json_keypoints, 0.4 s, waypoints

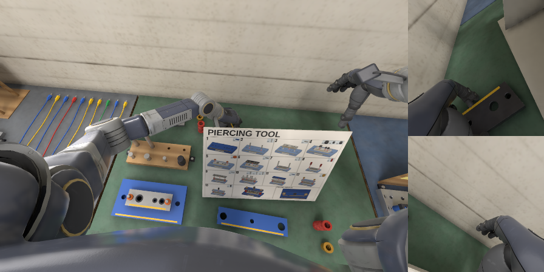R 432 -301 326, 0 0 -100, 100 0 0, 96, tips 15 -12 123, 21 106 124, 4 106 125, -13 107 122, -28 104 102. L 501 -44 14, 0 0 -100, -41 91 0, 55, tips 16 -17 124, 23 -92 128, 6 -82 125, -10 -40 64, -21 -39 58. Base. Head 8 62. Camera 97 8 694, 46 7 -88, 14 -99 0
{"right": {"points": [431.9, -300.9, 445.7, 373.6, -300.8, 325.8, 489.6, -300.8, 325.5], "thumb": [14.9, -12.1, 123.1], "index": [21.1, 105.7, 124.2], "middle": [3.9, 106.3, 125.3], "ring": [-12.5, 106.7, 121.6], "little": [-28.2, 104.4, 102.2]}, "left": {"points": [501.0, -44.1, 134.3, 485.8, -9.9, 14.2, 516.9, -78.4, 14.3], "thumb": [15.7, -16.9, 123.7], "index": [22.8, -92.0, 128.0], "middle": [6.3, -82.1, 125.0], "ring": [-10.0, -40.4, 63.6], "little": [-21.1, -39.0, 57.7]}, "base": [0.0, 0.0, 0.000], "head": [0.139, 1.081]}

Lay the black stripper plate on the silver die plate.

{"right": {"points": [432.0, -300.3, 445.7, 373.8, -300.2, 325.8, 489.8, -300.2, 325.7]}, "left": {"points": [502.1, -44.2, 133.4, 490.1, -18.6, 13.3, 513.0, -70.5, 13.4], "thumb": [16.7, -45.9, 116.7], "index": [22.7, -86.9, 128.9], "middle": [5.6, -59.5, 119.2], "ring": [-9.9, -40.5, 59.0], "little": [-20.1, -40.0, 54.7]}, "base": [-0.5, -0.1, 0.000], "head": [0.137, 1.071]}
